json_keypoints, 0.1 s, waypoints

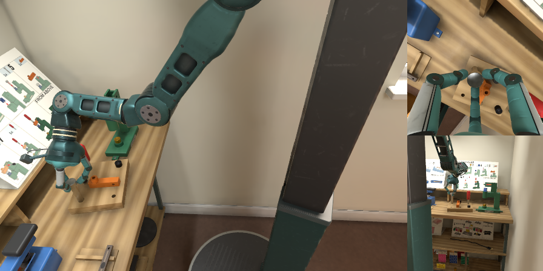R 528 190 944, 14 16 -98, 43 -90 -9, 32, tips 0 -24 152, 21 12 152, -21 12 153. Base. Camera -69 479 1543, 33 -69 -65, -91 -41 -4
{"arm": {"points": [511.9, 170.9, 1061.5, 517.1, 213.8, 946.6, 539.2, 167.1, 941.8], "thumb": [0.0, -24.5, 152.0], "index": [21.1, 12.2, 152.2], "middle": [-20.7, 12.0, 152.6]}, "base": [0.0, 0.0, 0.000]}

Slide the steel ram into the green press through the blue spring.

{"arm": {"points": [510.5, 171.2, 1061.9, 520.5, 205.9, 946.1, 535.3, 174.7, 943.2], "thumb": [0.0, -20.5, 152.0], "index": [17.1, 10.2, 152.2], "middle": [-15.7, 8.9, 152.6]}}
